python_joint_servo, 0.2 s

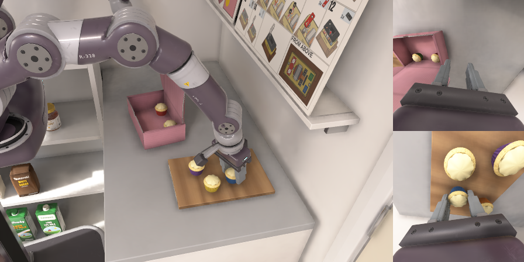R joints 16 58 15 69 17 27 -47, 586 -307 38, 23 7 -97, -30 96 0, 43. L joints 12 23 22 102 26 32 -51, 455 218 156, 11 -21 -97, 30 94 -17, 39. Torso joints 805. Base. Camera 223 -825 683, 33 71 -63, 92 -40 4
right.servo_j([0.276, 1.004, 0.265, 1.206, 0.292, 0.471, -0.825])
right.gripper.move(0.043)
left.servo_j([0.206, 0.405, 0.381, 1.775, 0.450, 0.563, -0.885])
left.gripper.move(0.039)
torso.move(0.805)
base.move(0.000, 0.000, 0.000)

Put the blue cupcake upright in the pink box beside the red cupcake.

right.servo_j([0.277, 0.997, 0.264, 1.210, 0.290, 0.476, -0.823])
right.gripper.move(0.042)
